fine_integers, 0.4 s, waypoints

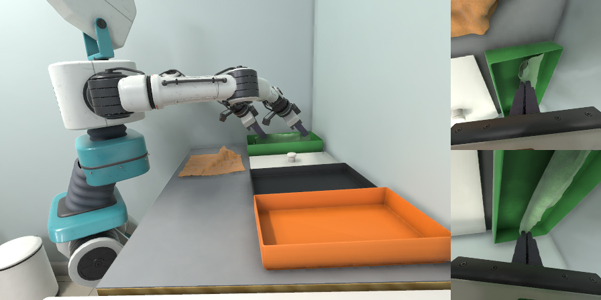R 789 -181 78, 74 2 -68, 36 83 42, 2. L 642 -75 78, 67 8 -74, 36 84 41, 2. Base. Camera -33 -844 330, 50 82 -29, 84 -54 -9
78903,-18142,7819,6673,22392,3195,219,64246,-7508,7767,6582,23471,3585,219,0,0,0

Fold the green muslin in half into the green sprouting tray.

77184,-20422,4385,6346,23153,1833,1819,62586,-9707,4332,6414,24125,2210,1819,-9,3,-1
